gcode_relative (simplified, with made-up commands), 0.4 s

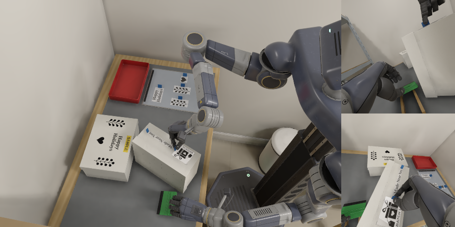R 458 -99 222, 13 29 -95, 56 -81 -17, 0, tips 15 40 124, 17 51 125, 7 45 64, -10 42 58, -21 41 52. L 485 75 81, 39 -46 -80, -77 31 -56, 20, tips 15 -29 125, 21 -64 126, 4 -65 125, -12 -65 122, -28 -67 109. Base. Camera 587 379 1209, -12 -53 -84, -98 21 1

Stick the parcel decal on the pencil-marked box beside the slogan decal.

T1 G91 G1 X-0.8 Y1.6 Z-9.1
